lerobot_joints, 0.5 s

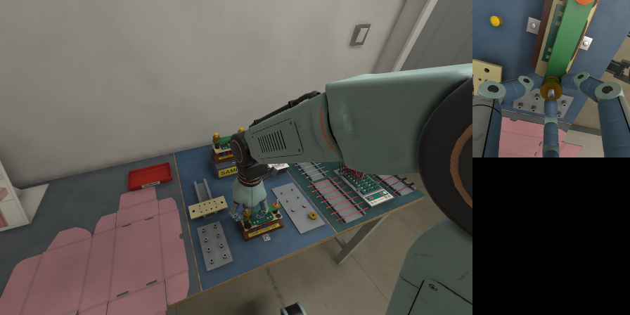R joints -7 -1 121 -2 48 -160, 350 42 109, 1 0 -100, -98 21 -1, 29, tips 0 -23 147, 19 12 147, -20 11 147. Torso joints 153. Base. Camera 61 181 611, 70 -26 -66, -34 -94 0
{"j1.pos": -6.8, "j2.pos": -1.0, "j3.pos": 121.3, "j4.pos": -1.7, "j5.pos": 48.1, "j6.pos": -159.9, "grip.pos": 21, "thumb_x.pos": 0.0, "thumb_y.pos": -22.5, "thumb_z.pos": 147.3, "index_x.pos": 18.7, "index_y.pos": 11.8, "index_z.pos": 146.8, "middle_x.pos": -20.3, "middle_y.pos": 11.0, "middle_z.pos": 146.9, "t1.pos": 153.2, "forward.pos": 0.0, "left.pos": 0.0, "turn_left.pos": 0.0}

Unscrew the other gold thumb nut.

{"j1.pos": -6.9, "j2.pos": -1.2, "j3.pos": 121.5, "j4.pos": -1.8, "j5.pos": 47.8, "j6.pos": -103.2, "grip.pos": 23, "thumb_x.pos": 0.0, "thumb_y.pos": -24.9, "thumb_z.pos": 147.0, "index_x.pos": 21.0, "index_y.pos": 12.3, "index_z.pos": 146.7, "middle_x.pos": -21.2, "middle_y.pos": 12.6, "middle_z.pos": 146.9, "t1.pos": 153.2, "forward.pos": -0.1, "left.pos": 0.1, "turn_left.pos": 0.0}
